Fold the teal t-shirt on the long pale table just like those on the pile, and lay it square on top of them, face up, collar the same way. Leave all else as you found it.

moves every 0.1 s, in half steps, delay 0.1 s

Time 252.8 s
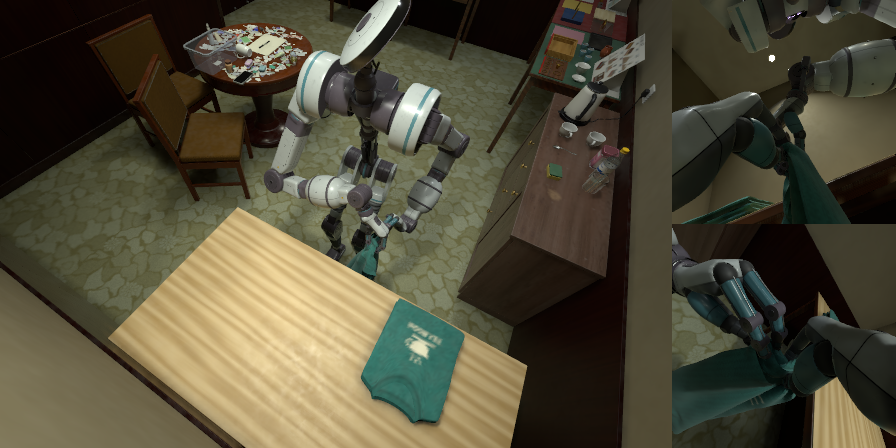C556 R553798421485595473586498448000t509549651i528565653m508575656e443782498 L562795434431499428500600499000t512450652i531441653m508432657e649747535

hold
hold
hold
hold
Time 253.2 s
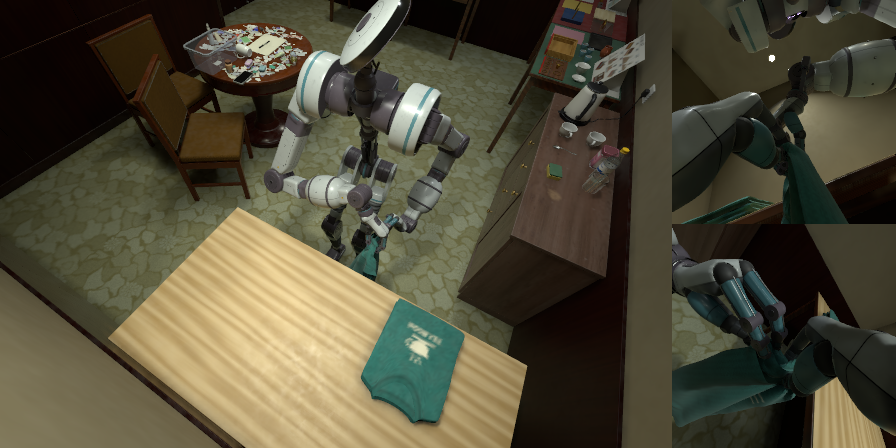C556 R553798421485595473586498448000t509549651i528565653m508575656e443782498 L562795434431499428500600499000t512450652i531441653m508432657e649747535

hold
hold
hold
hold
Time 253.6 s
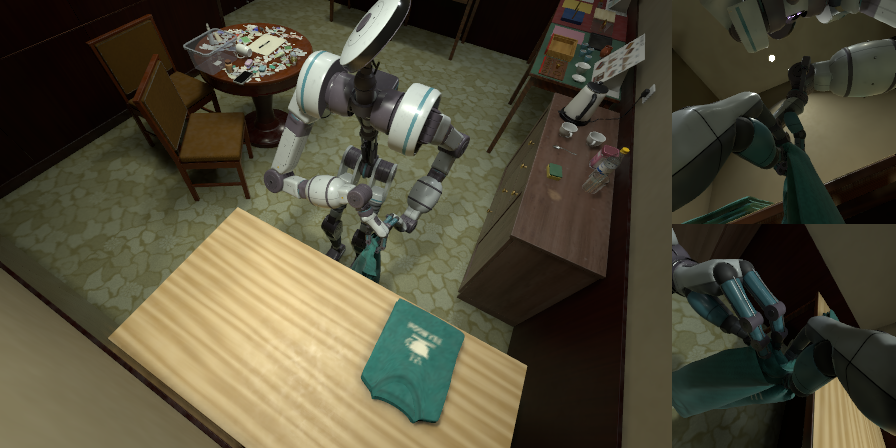C556 R553798421485595473586498448000t509549651i528565653m508575656e443782498 L562795434431499428500600499000t512450652i531441653m508432657e649747535

hold
hold
hold
hold
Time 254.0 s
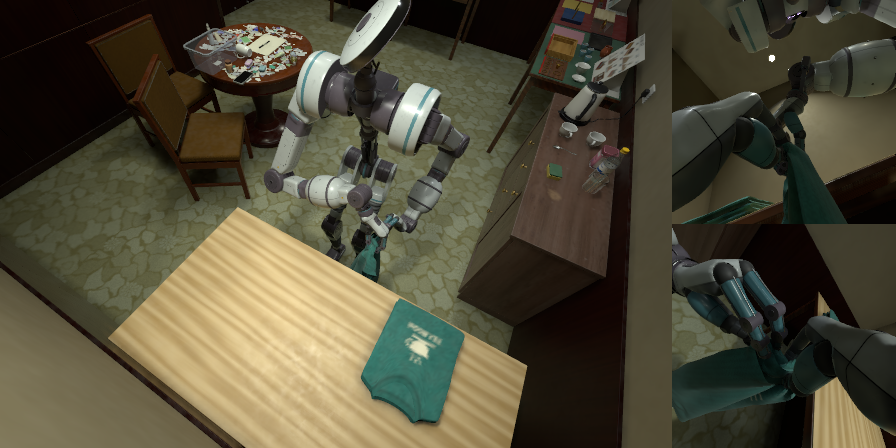C556 R553798421485595473586498448000t509549651i528565653m508575656e443782498 L562795434431499428500600499000t512450652i531441653m508432657e649747535

hold
hold
hold
hold
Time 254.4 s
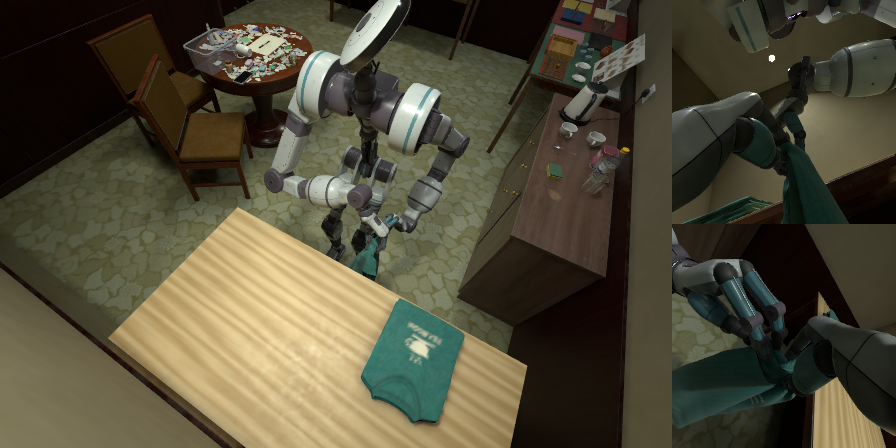C556 R553798421485595473586498448000t509549651i528565653m508575656e443782498 L562795434431499428500600499000t512450652i531441653m508432657e649747535

hold
hold
hold
hold
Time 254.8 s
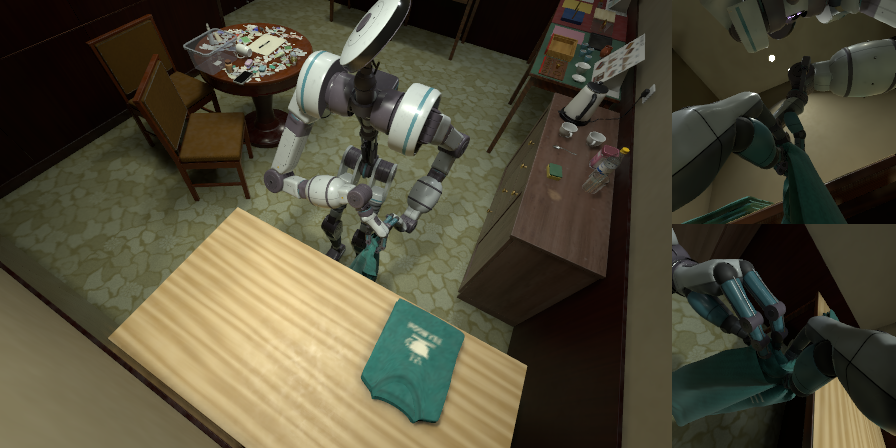C556 R553798421485595473586498448000t509549651i528565653m508575656e443782498 L562795434431499428500600499000t512450652i531441653m508432657e649747535

hold
hold
hold
hold
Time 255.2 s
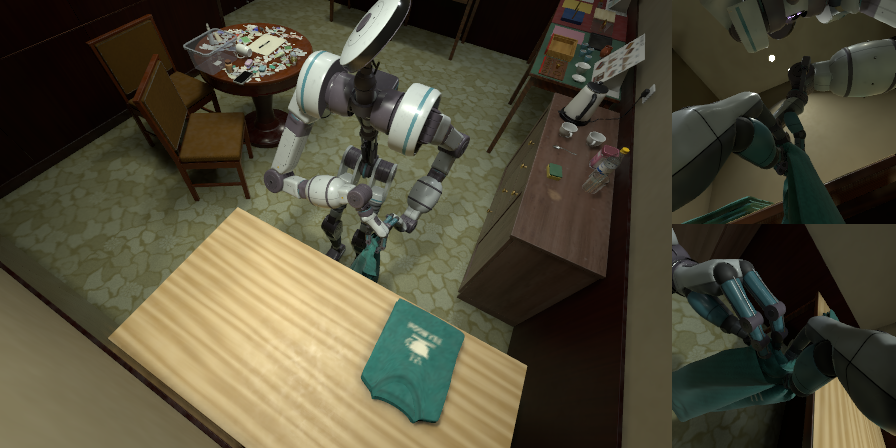C556 R553798421485595473586498448000t509549651i528565653m508575656e443782498 L562795434431499428500600499000t512450652i531441653m508432657e649747535

hold
hold
hold
hold
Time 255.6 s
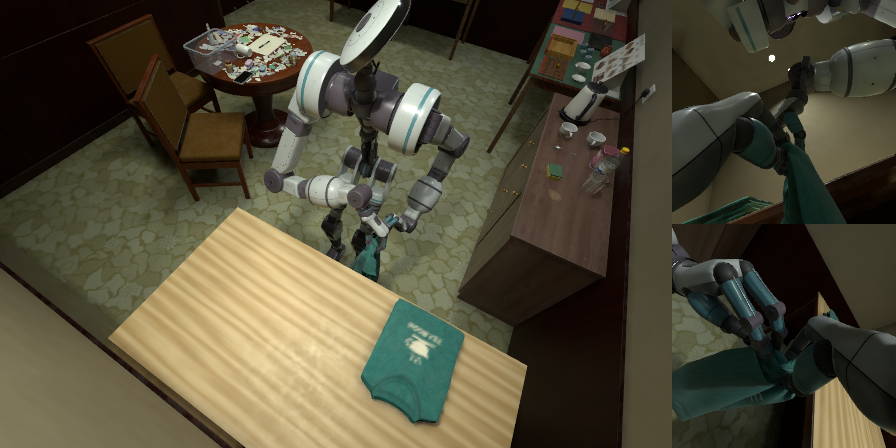C556 R553798421485595473586498448000t509549651i528565653m508575656e443782498 L562795434431499428500600499000t512450652i531441653m508432657e649747535

hold
hold
hold
hold
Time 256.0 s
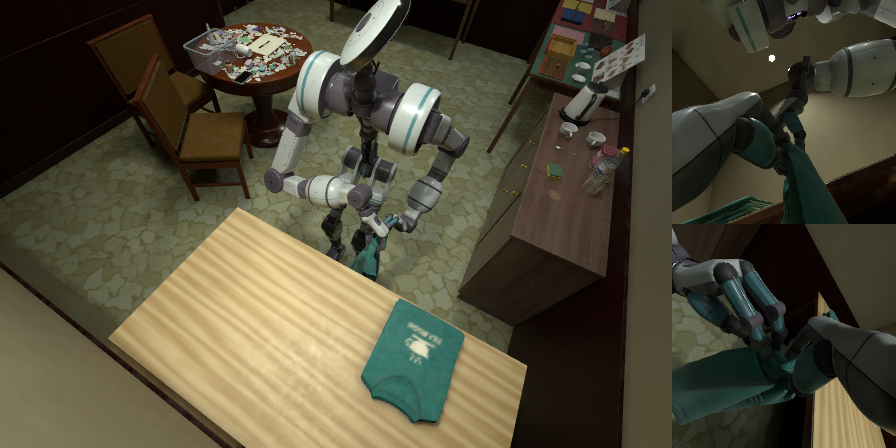C556 R553798421485595473586498448000t509549651i528565653m508575656e443782499 L562795434431499428500600499000t512450652i531441653m508432657e649747535

hold
hold
hold
hold
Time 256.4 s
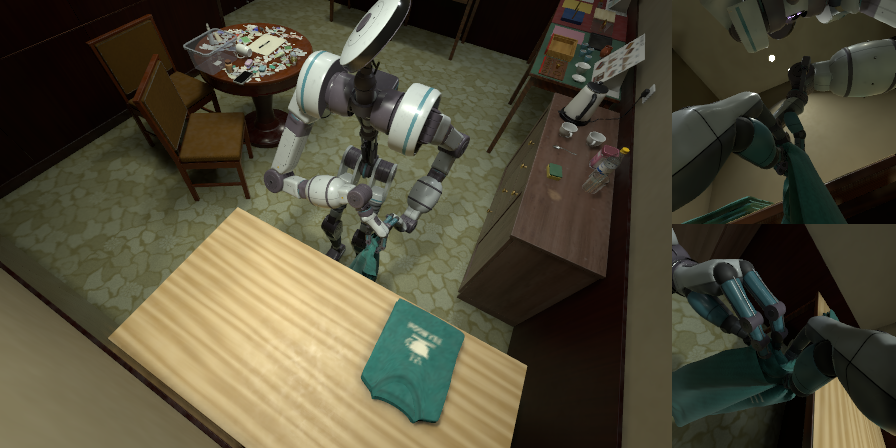C556 R553798421485595473586498448000t509549651i528565653m508575656e443782499 L562795434431499428500600499000t512450652i531441653m508432657e649747535

hold
hold
hold
hold
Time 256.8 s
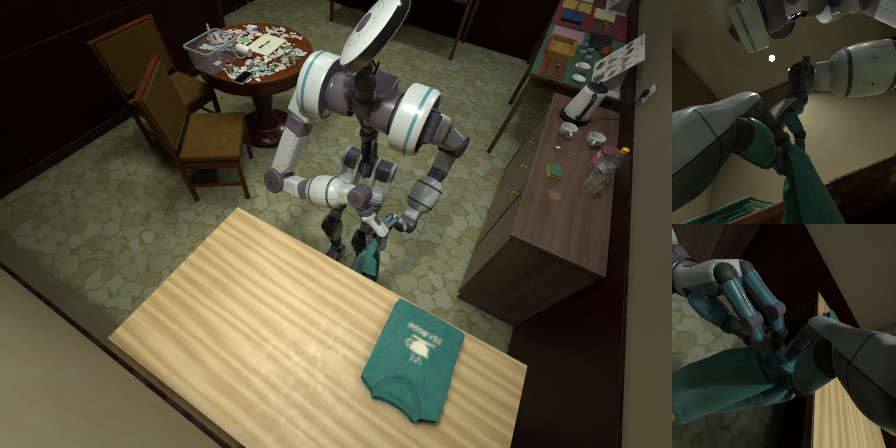C556 R553798421485595473586498448000t509549651i528565653m508575656e443782499 L562795434431499428500600499000t512450652i531441653m508432657e649747535

hold
hold
hold
hold
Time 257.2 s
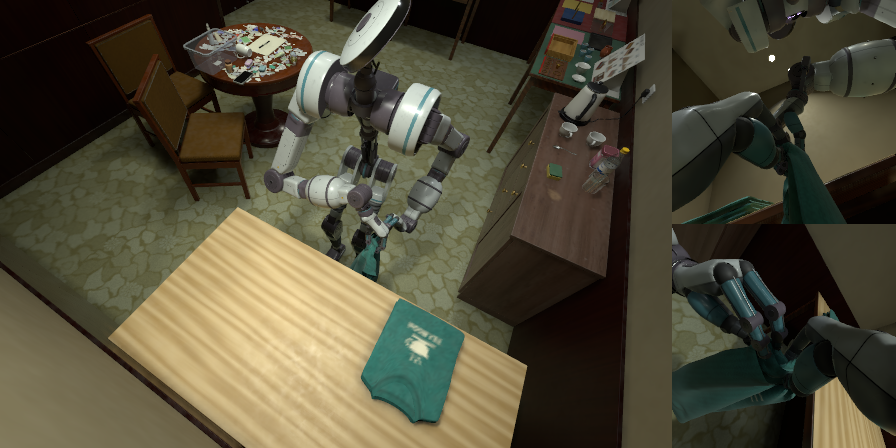C556 R553798421485595473586498448000t509549651i528565653m508575656e443782499 L562795434431499428500600499000t512450652i531441653m508432657e649747535

hold
hold
hold
hold
hold
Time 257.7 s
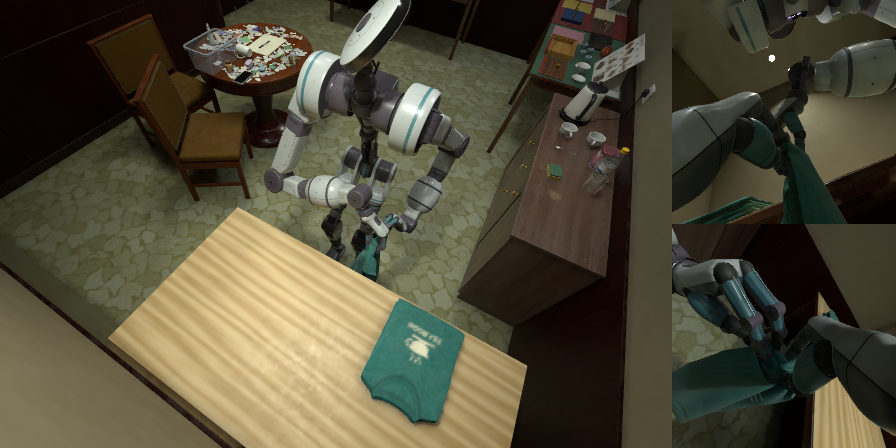C556 R553798421485595473586498448000t509549651i528565653m508575656e443782499 L562795434431499428500600499000t512450652i531441653m508432657e649747535

hold
hold
hold
hold
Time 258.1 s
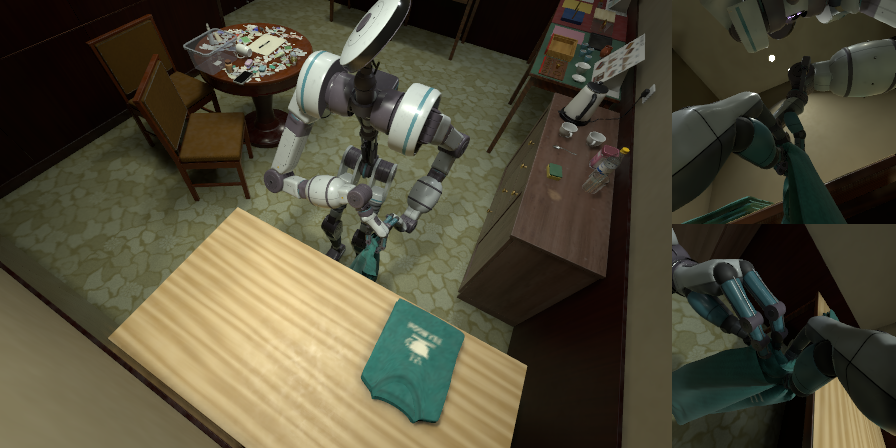C556 R553798421485595473586498448000t509549651i528565653m508575656e443782499 L562795434431499428500600499000t512450652i531441653m508432657e649747535

hold
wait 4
R500500500
hold
hold
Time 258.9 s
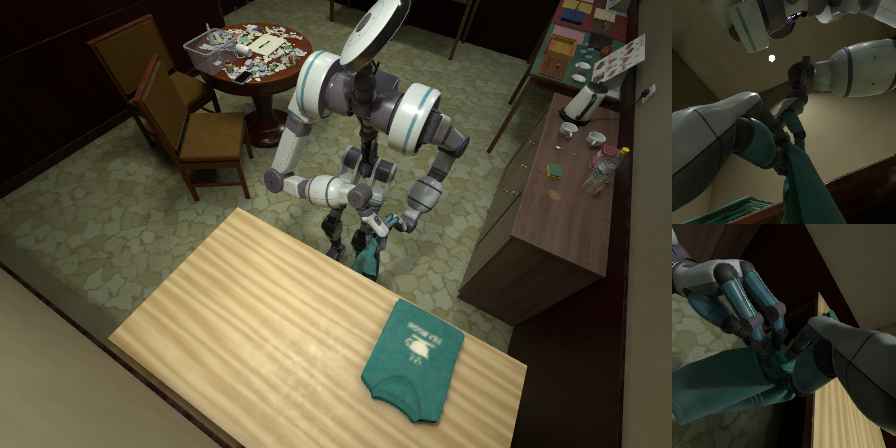C556 R553799421485595473586498448000t509549651i528565653m508575656e443782499 L562795434431499428500600499000t512450652i531441653m508432657e649747535

hold
hold
Rt515527489i501486493m499487493
Rt513502499i501507500m498502497
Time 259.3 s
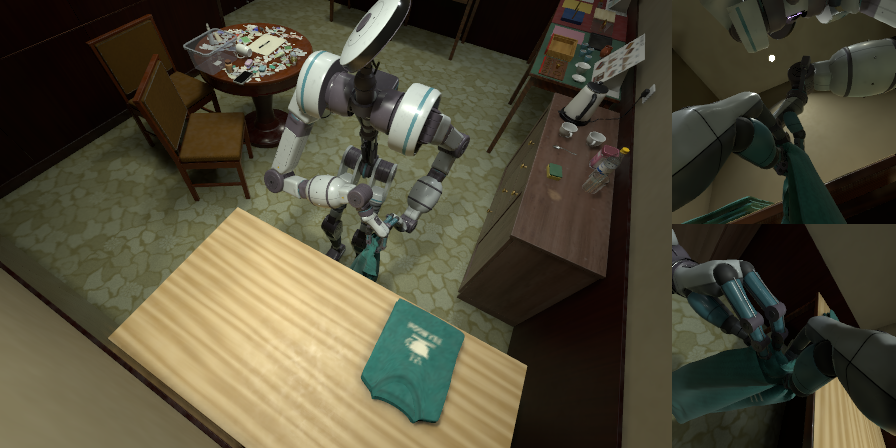C556 R553799421485595473586498448000t509549651i528565653m508575656e443782499 L562795434431499428500600499000t512450652i531441653m508432657e649747535

Rt512477503i501526502m498515499
Rt510470503m499517499
Rt505469501i500527500m500520499
Rt502483500i500512500m500510500
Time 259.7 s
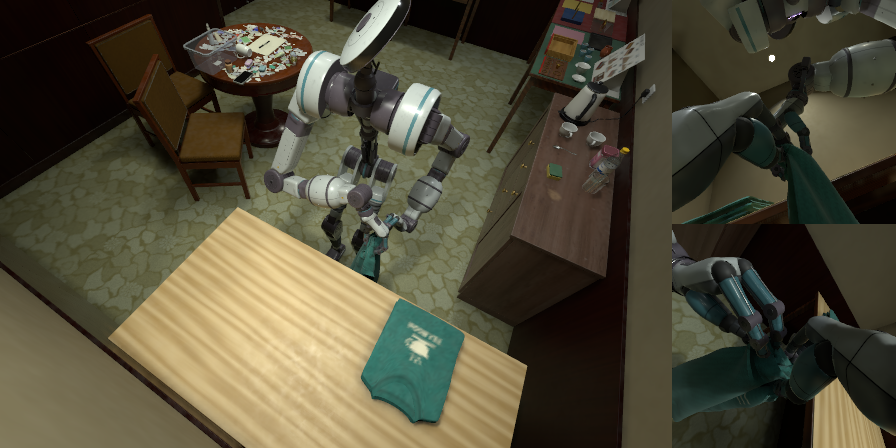C556 R553799421485595473585498448042t521527654i530588655m506590655e443782499 L562796435431499428500600499000t512450652i531441653m508432656e649747535

Rt500496500i500505500m500503500
Rt499502500i500499500
Rt499504500i500498500
hold
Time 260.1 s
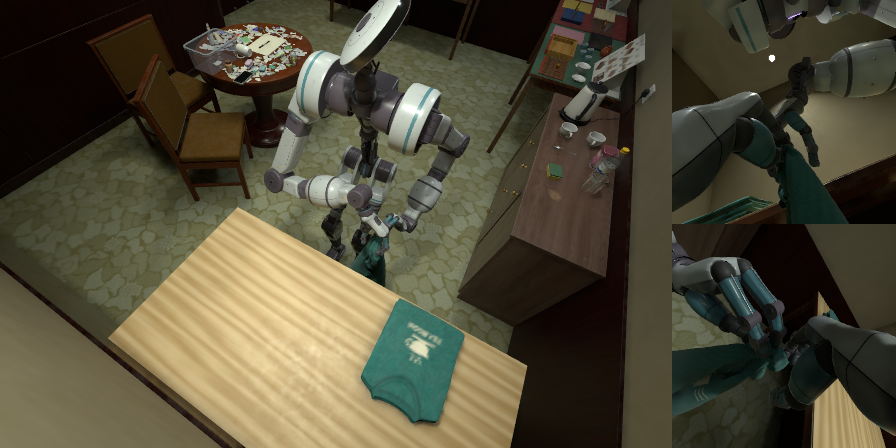C556 R553798421485595473585498448058t522519653i530597655m506596654e443782499 L562796435431499428500600499000t512450652i531441653m508432656e649747535

hold
Rt500499500i500501500m500501500
R499494498t500498500i500502500m500502500
R497486495
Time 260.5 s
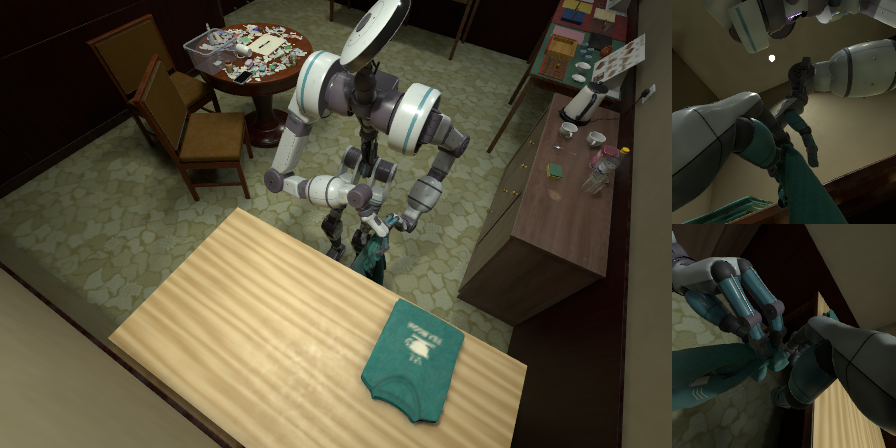C556 R553798421485595473585498448056t522520653i530596655m506597654e443782499 L562796435431499428500600499000t512450652i531441653m508432656e649747535

R494478492
R493472493i500501500
R493466493
R493460493t500499500
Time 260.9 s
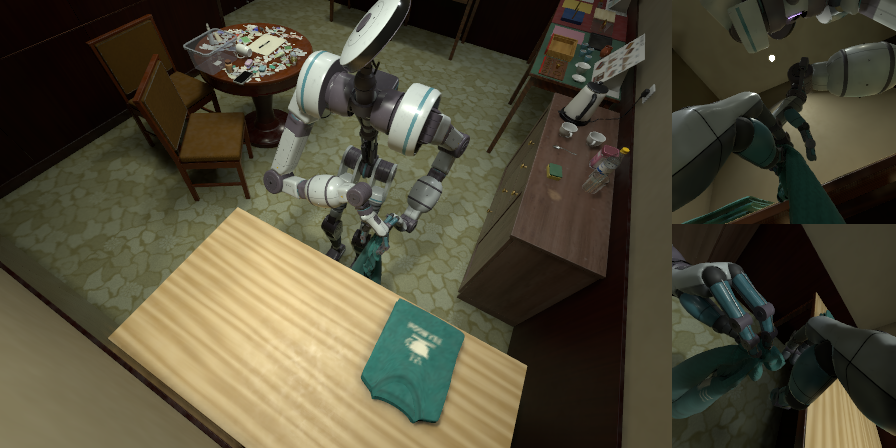C556 R552794420485595473586498448059t522518653i530598655m506598654e443781497 L562796435431499428500600499000t512450652i531441653m508432656e649747535

R492456491
R490454492
R488456489t500496500i500504500m500504500
R485462489t500493500i500507500m500507500
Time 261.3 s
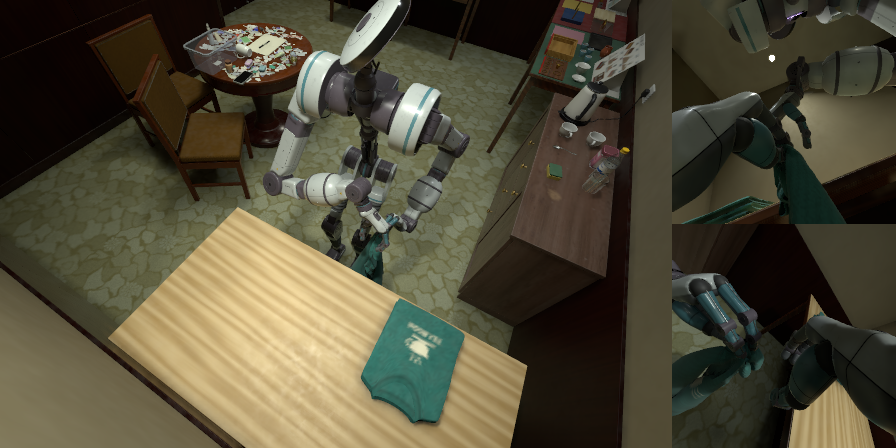C556 R550785418485595472586498448060t522518653i530598655m506598654e443780492 L562796435431499428500600499000t512450652i531441653m508432656e649747535

R478470489501504497500t500491500i500509500m500510500
R470478489497508492500t500493500m500507500
R459482489497510488500
R448484492495510486500
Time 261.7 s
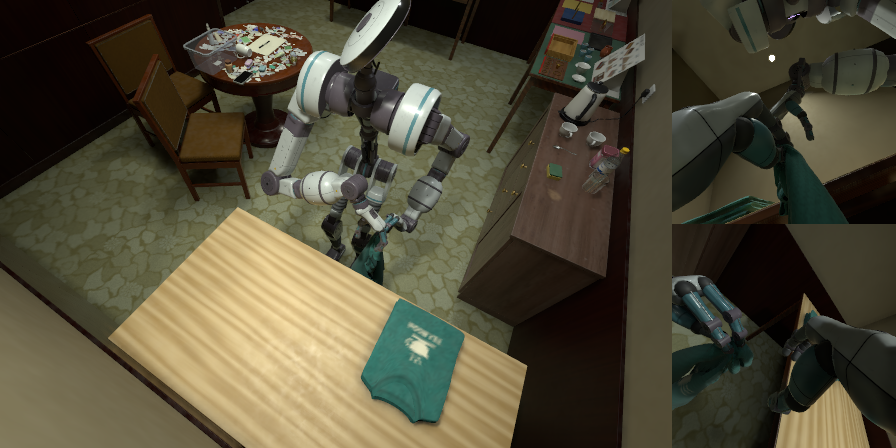C556 R546779416488595472584495445078t521509653i530607655m506608654e441779490 L562796435431499428500600499000t512450652i531441653m508432656e649747535

R435488493495512486500i500501500
R426488497494512487500
R415490500493512486500
R409490501493512486500
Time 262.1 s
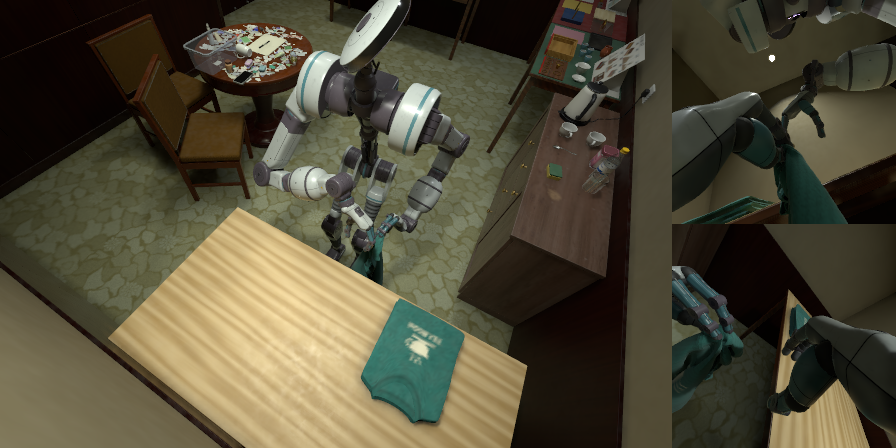C556 R533777414494595470578485439080t521508653i530608655m506608654e431776501 L562796435431499428500600499000t512450652i531441653m508432656e649747535

R432496503495510489500
R467498501
hold
hold
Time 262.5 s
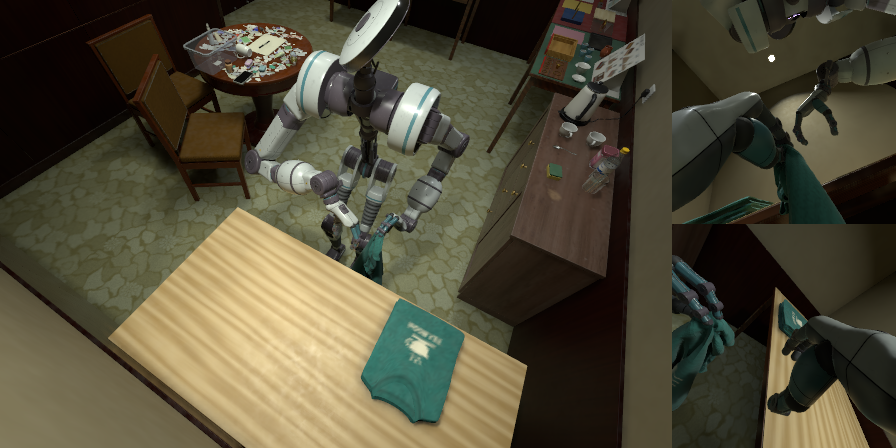C556 R521775415499594467574478436080t521508653i530608655m506608654e420771514 L562795435431499428500600499000t512450652i531441653m508432656e649747535

hold
hold
hold
R499502498
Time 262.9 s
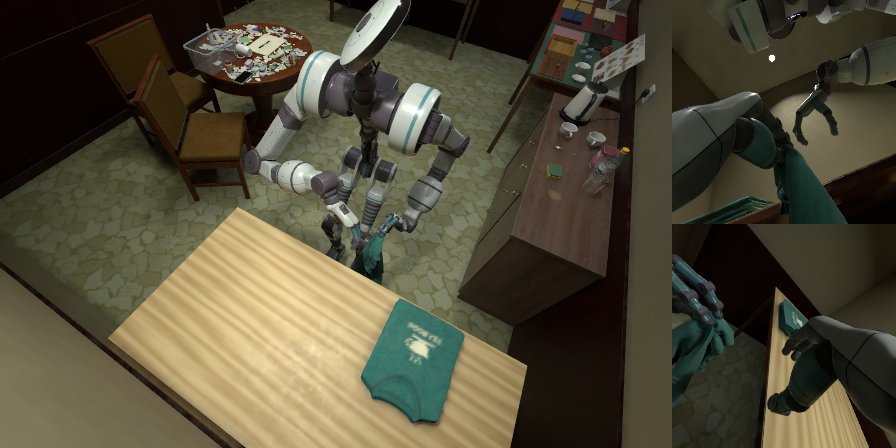C556 R522776414499594467574479436080t521508653i530608655m506608654e420771514 L562796435431499428500600499000t512450652i531441653m508432656e649747535

R497504495
Re492494496
hold
hold
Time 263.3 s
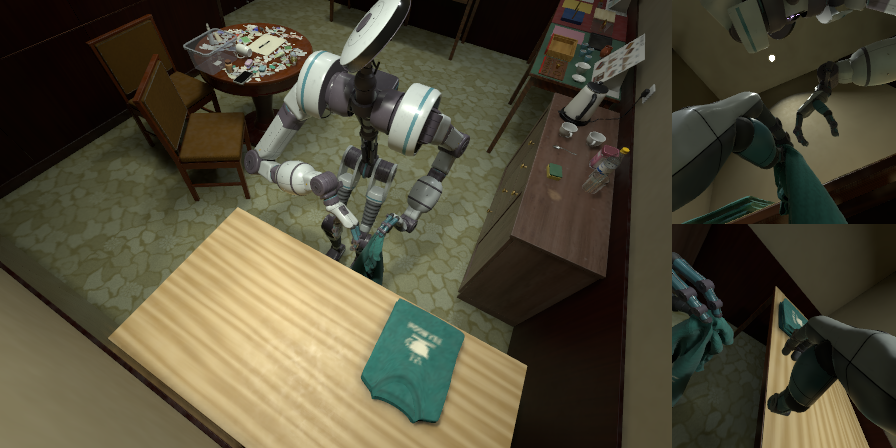C556 R521776414499594467574479436080t521508653i530608655m506608654e419771513 L562796435431499428500600499000t512450652i531441653m508432656e649747535

hold
hold
hold
hold
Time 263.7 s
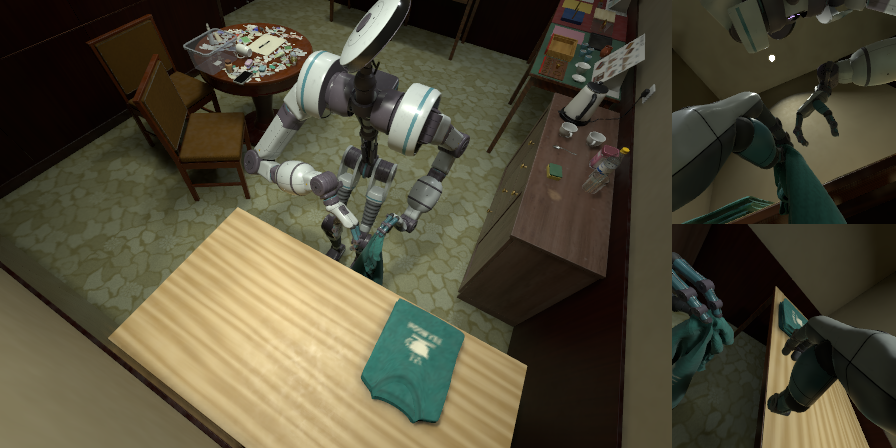C556 R521776414499594467574479436080t521508653i530608655m506608654e419771513 L562796435431499428500600499000t512450652i531441653m508432656e649747535

R491500501
R483500500501502497500
R474498501499504496500
R468498500498504494500
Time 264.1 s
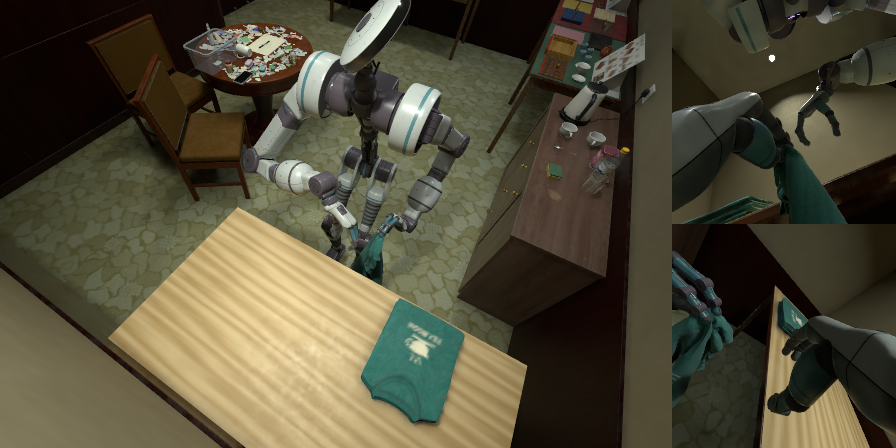C556 R519776414499594467573478435080t521508653i530608655m506608654e417770514 L562796435431499428500600499000t512450652i531441653m508432656e649747535

R460498501497504495500 L495498493
R454498500497504492500 L490496485502500499500
R447498500497506492500 L484494477502502496500
R441496499497506492500 L482492474504502495500
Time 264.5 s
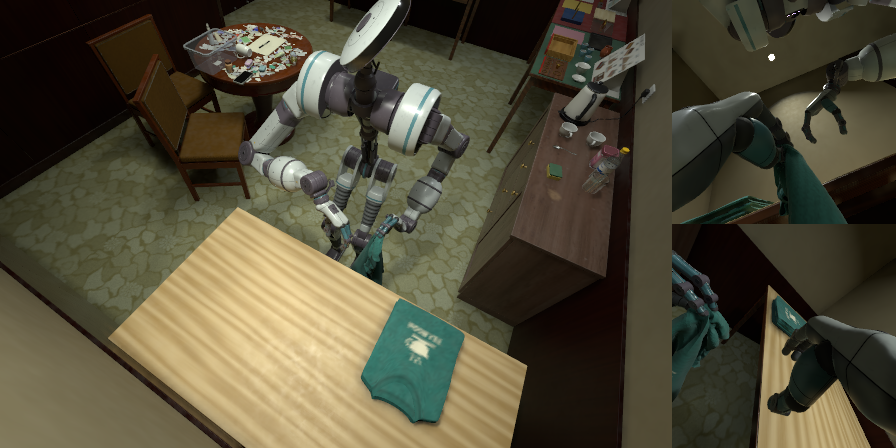C556 R511775414503594466570474434080t521508653i530608655m506608654e412766521 L561795433431500428500600500000t512450652i531441653m508432656e649747534

R436494498496508491500 L479490469504502495500
R430490497495508489500 L475488464505502497500
R423488497497510488500 L471488457505502494500
R419486495495510486500 L467484452505502494500
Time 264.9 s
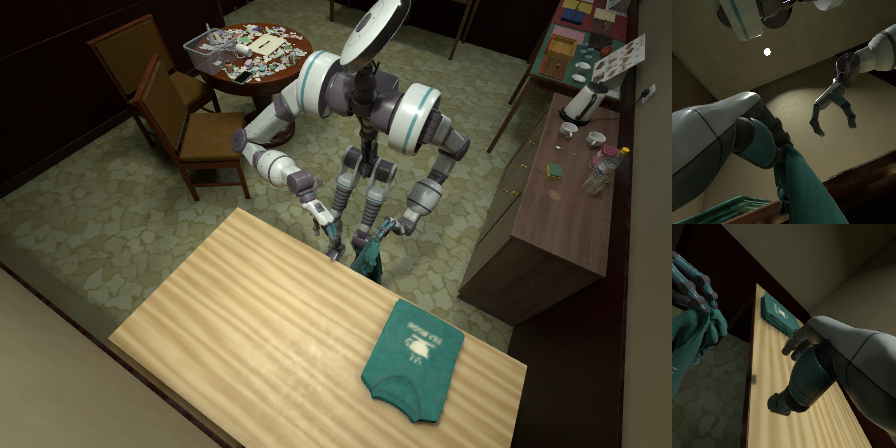C556 R498774413507593463564468431080t521508653i530608655m506608654e403757531 L556793426429504429503600503000t512450652i531441653m508432656e650749532

R418484493494510487500 L464482447507502493500
R418484493494510487500 L462478444507504493500
R421482494494510487500 L458474439509504492500
R421482491495510486500 L454472437509504492500
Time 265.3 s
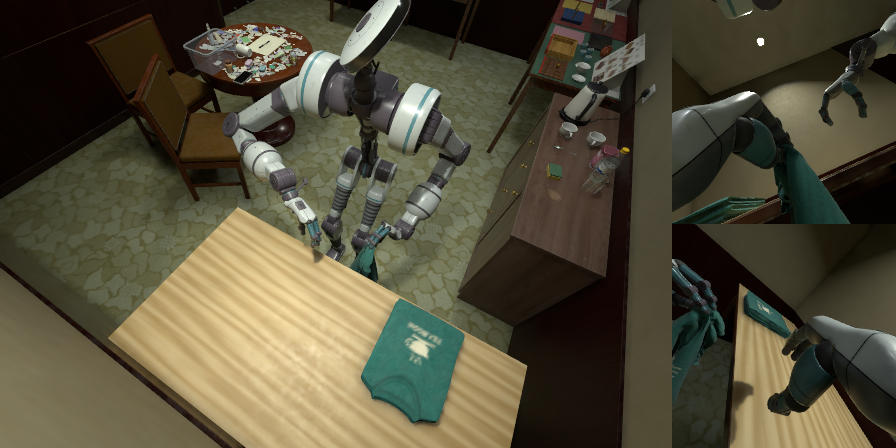C556 R482770412512590459556460428080t521508653i530608655m506608654e394745543 L549790416428511431508599507000t512450652i531441653m508432656e651752527

R423480490496512483500 L451468432508504490500
R422478488498516479500 L448466431509504489500
R422478488500518476500 L448462431509504489500
R421474486502520472500 L449460433510504490500
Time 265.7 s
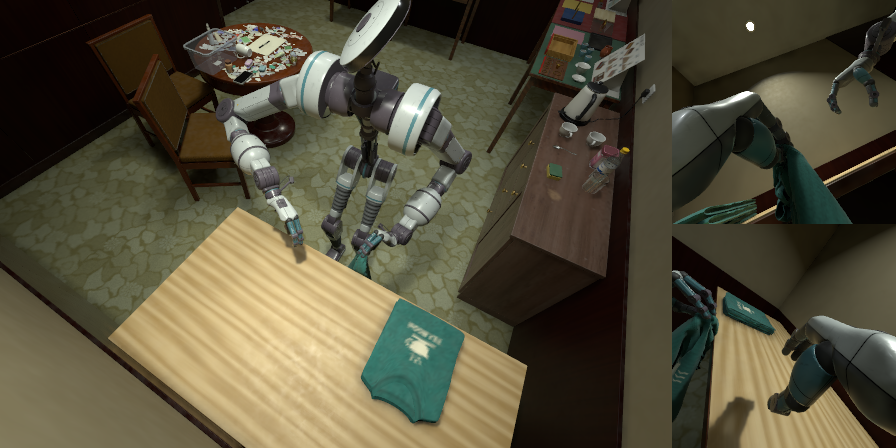C556 R467766410520588456543452424080t521508653i530608655m506608654e388733551 L539784402427520434515598513000t512450652i531441653m508432656e652757518

R417468484502520472500 L449458433509504489500
R417464484502522472500 L448456434509504489500
R417460484501522470500 L447452432509504489500
R418460483503522469500 L447448432509506489500
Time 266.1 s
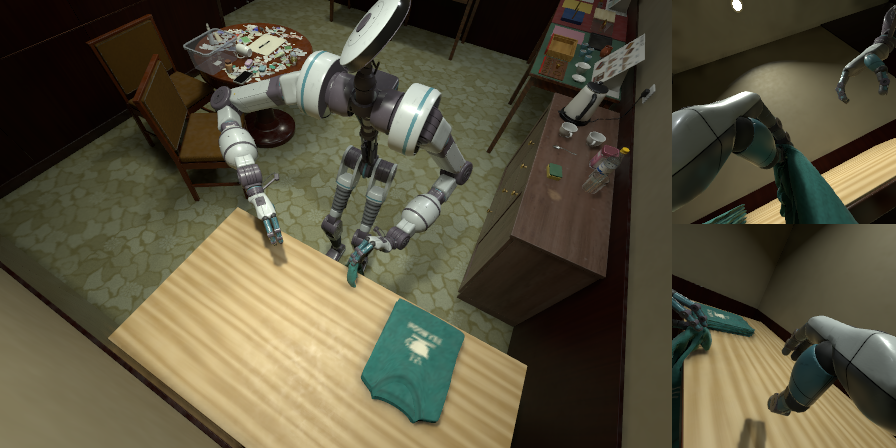C556 R451759407530584454522447418080t521508653i530608655m506608654e384723557 L528776389427529438522596518000t512450652i531441653m508432656e652762505

R420454482503522469500 L445444433508506490500
R423452480502522472500 L446442435507504488500
R427450482502522472500 L444440436507504488500
R432448481501522470500 L446436438508504490500
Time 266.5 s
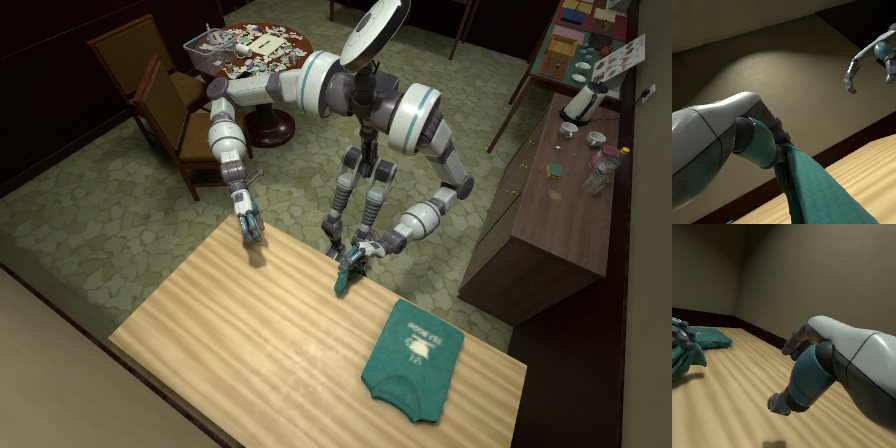C556 R436750403540577451498447415080t521508653i530608655m506608654e381714560 L517766376427538443530593523000t512450652i531441653m508432656e651768487

R436446481501522470500 L445432441508506490500
R442446479501522470500 L446432442509506489500
R449444479501522470500 L447430444507504488500
R458446480504520471500 L450430444507504488500
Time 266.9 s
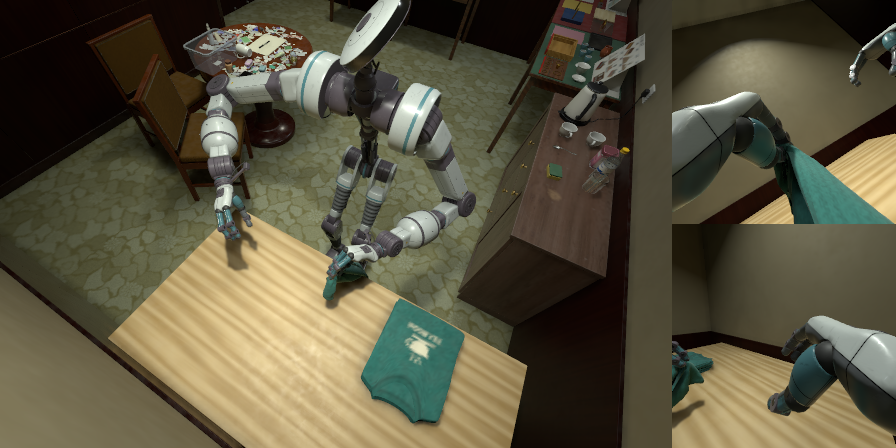C556 R424738399548568445475451416080t521508653i530608655m506608654e381712562 L506753364428547449538589527000t512450652i531441653m508432656e649771464

R465444480502516472500 L452428451508504490500
R469440480502510472500 L454424454508506490500
R473440478501506473500 L456426460508506490500
R473434478501506473500 L457424462508506490500
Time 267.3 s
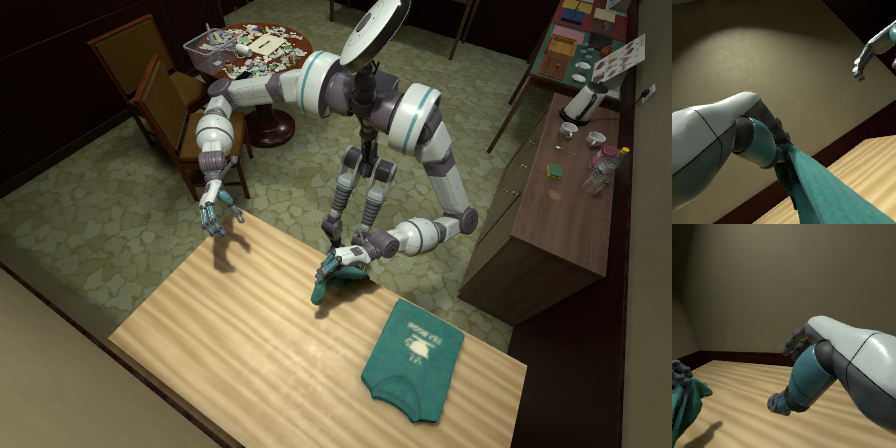C556 R418728395555560442459459418080t521508653i530608655m506608654e382715561 L498742356430553453545585529000t512450652i531441653m508432657e644769439

R474434479501506473500 L459424465508504490500
R473430482502504472500 L460418467505504489500
R476426482502504472500 L460416467505506489500
R479424483501504473500e491494477 L460414467506506491500
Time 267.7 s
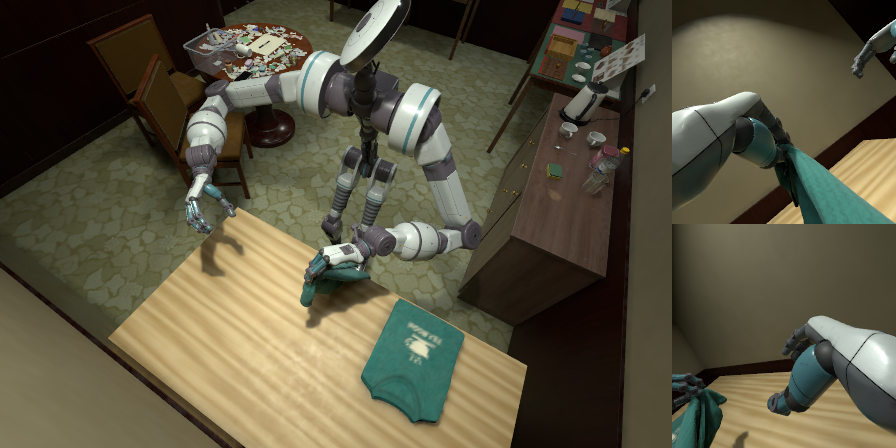C556 R412712390565548442449471419080t521508653i530608655m506608654e380714556 L488725348433561458553579532000t512449652i531441653m508431657e638761415

R480424482501506473500 L463410467506506491500
R482422484501504473500 L463408470506506491500
R484424487501504473500 L464406472505506489500
R485428489500504476500 L464406476506506491500
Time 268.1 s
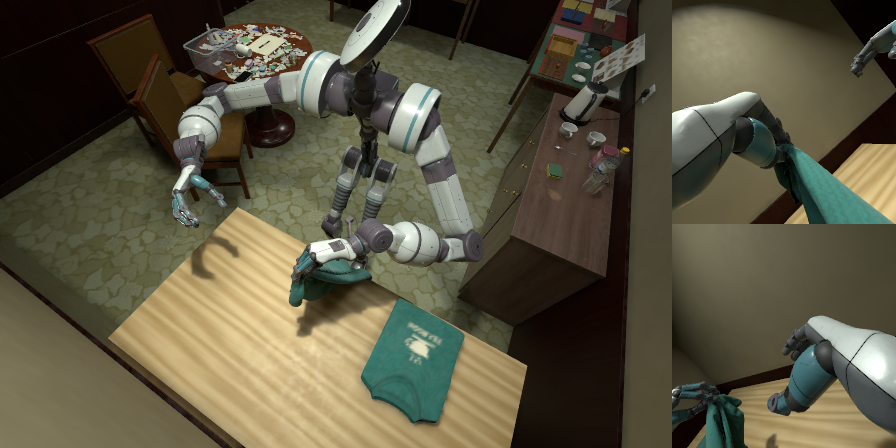C556 R409696387572536440442482420080t521508653i530608655m506608654e379714551 L480708342436567463559574533000t512449652i531441653m508431657e630749393

R488434489500504478500 L467402479506506491500
R492438491501504480500 L470402484506506491500
R494444492502504482500 L473402489505504489500
R494448495502504484500 L478404496506504491500
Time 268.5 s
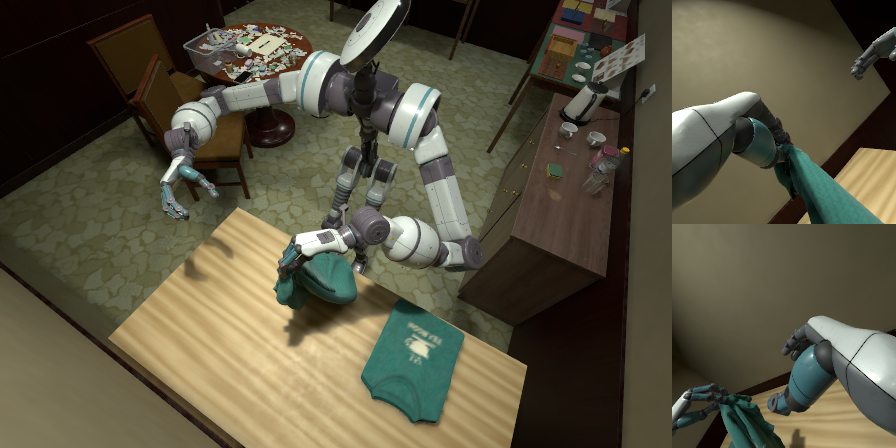C556 R407683385575525439438492422080t521508653i530608655m506608654e377713547 L474689338439573469565568533000t512449652i531441653m508431657e619735376

R495456496501502487500 L479404502506506491500
R496462498499502488500 L483404504506506491500
R498470497499502491500 L486404507505506489500
R498478497500502493500 L486406507503504491500
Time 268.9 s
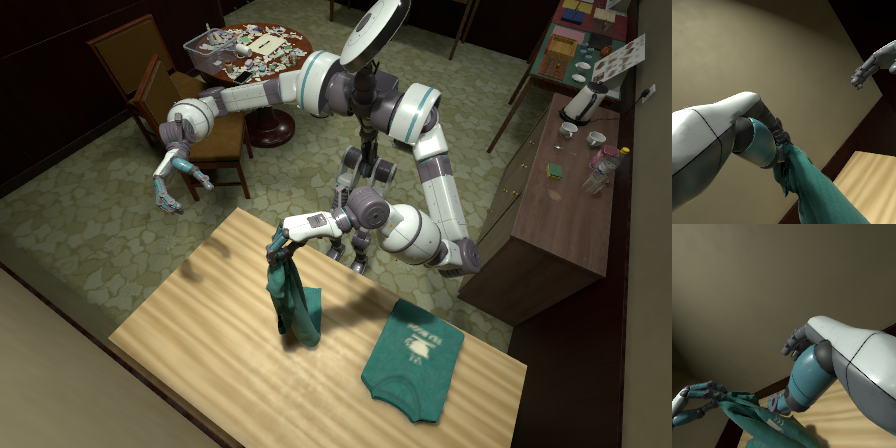C556 R406674384576519438437498422080t521508653i530608655m506608654e376712543 L470670339443578474571562533000t512449652i531441653m508431657e608721365

R499488498 L486406507503504491500
L487412506504504492500
L489418505503504493500
L489424505503504493500
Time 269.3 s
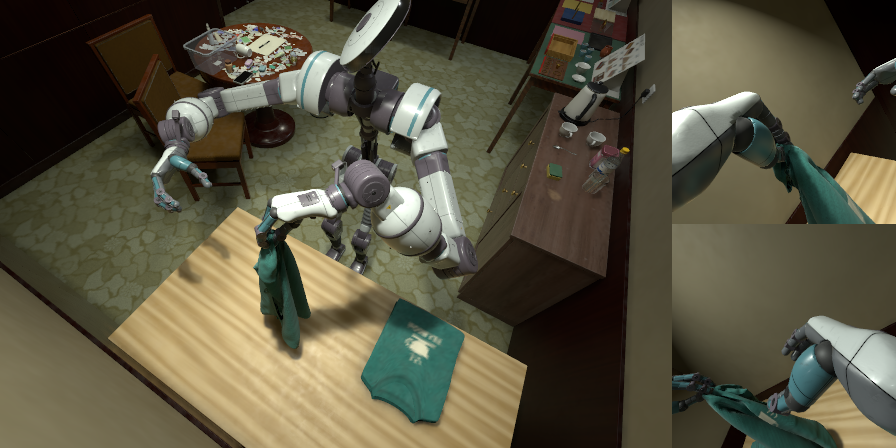C556 R406672383576517438437500423080t521508653i530608655m506608654e376712542 L468655340447582477575557532000t512449652i531441653m508431657e598706357

L491430504503504493500
L492436503504504495500
L492444503502502496500
L493448505502502496500
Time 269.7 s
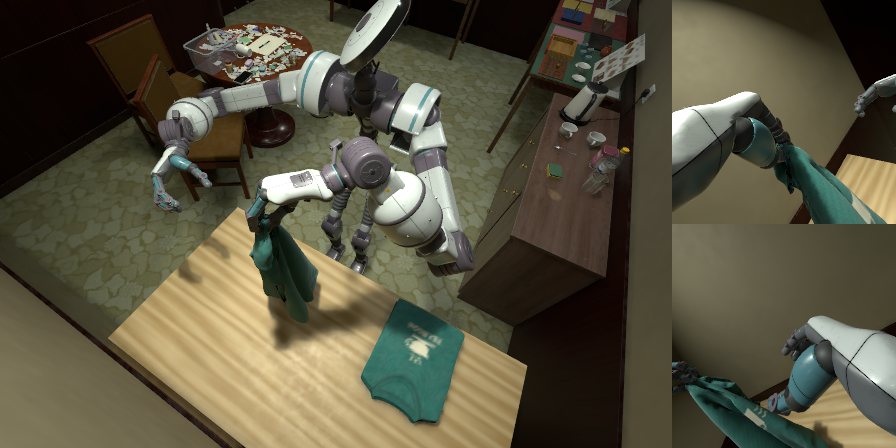C556 R406672383576517437437500423080t521508653i530608655m506608654e376712542 L466639341451585481579553531000t512449652i531441653m508431657e590694353

L495454503502502496500
L497462502501502497500
L497470502501502497500
L498476501
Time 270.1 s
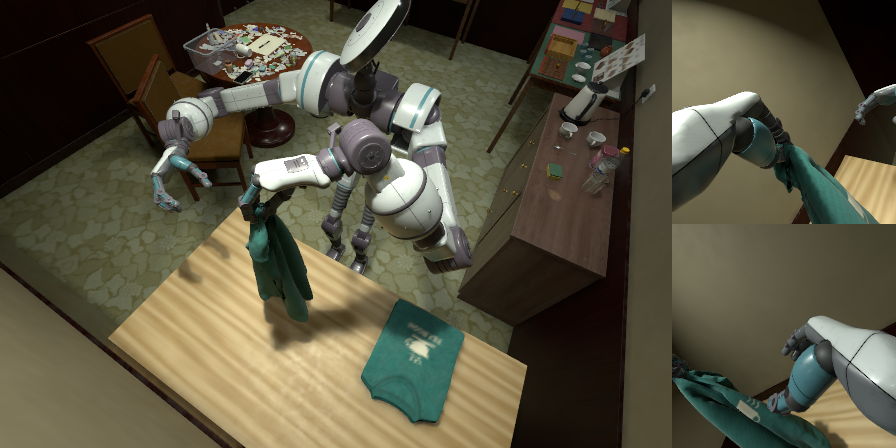C556 R406672383576517437437500423080t521508653i530608655m506608654e376712542 L465631342453586482581551531000t512449652i531441653m508431657e585686352

L498486501
hold
hold
hold
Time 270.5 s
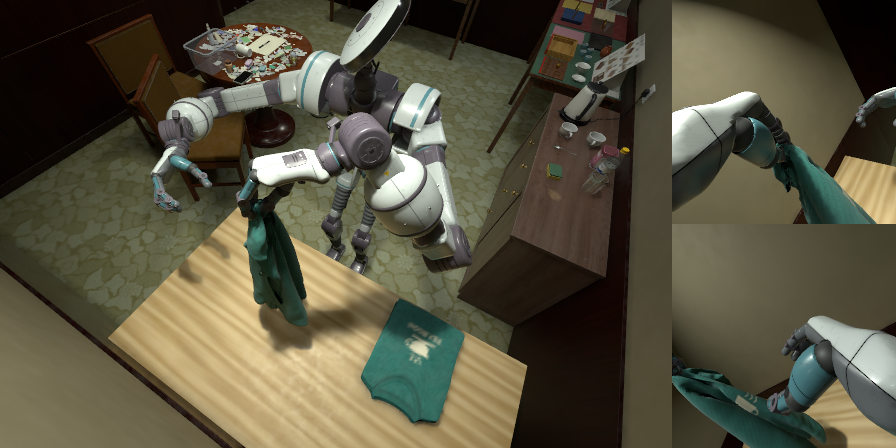C556 R406672383576517437437500423080t521508653i530608655m506608654e376712542 L464629342453586482581550530000t512449652i531441653m508431657e583684351

hold
hold
R500498500
hold
